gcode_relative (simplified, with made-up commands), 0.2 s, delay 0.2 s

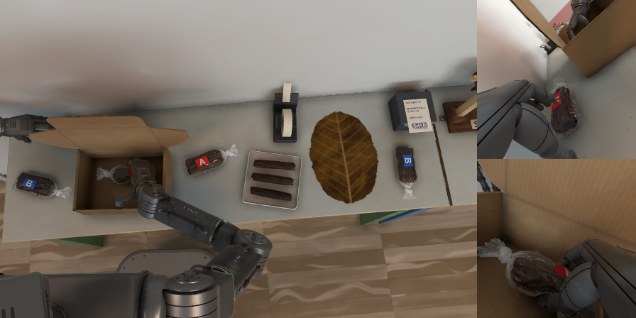R 422 27 28, 10 44 -89, 99 5 14, 26, tips 13 18 105, 17 57 106, 4 56 106, -11 50 103, -23 52 92. L 536 302 56, 4 -26 -97, -16 95 -26, 81, tips 13 11 103, 18 -85 105, 3 -89 105, -11 -90 102, -24 -88 86. Base. Camera 131 -302 1231, 26 1 -96, -2 -100 -1

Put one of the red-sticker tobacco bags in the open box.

T1 G91 G1 X-2.1 Y-0.3 Z-0.3 A0.0 B0.0 C0.0 S26.3
T1 M100 (thumb) -0.9 -7.9 1.5
T1 M100 (index) 0.0 8.3 2.0
T1 M100 (middle) -0.5 7.5 1.1
T1 M100 (ring) -0.4 8.0 2.0
T1 M100 (little) -1.2 4.9 0.5
T2 G91 G1 X0.2 Y-1.1 Z-0.6 A-1.7 B1.7 C4.5 S80.6
